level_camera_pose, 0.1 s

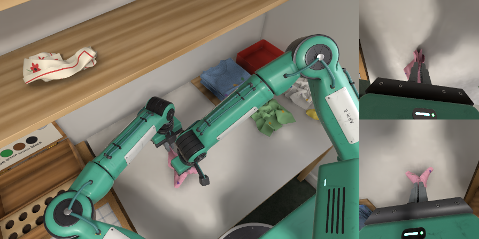R -27 810 367, -10 99 13, -80 0 -59, 2. L -91 810 453, 4 100 -7, 80 1 60, 8. Base. Camera 938, -5 81 58, 100 7 0
R493703342490599513420500441002 L477703363504600493580501560008 B500500500

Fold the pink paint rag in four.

R492697340490599513420500441000 L476697362504600493580501560008
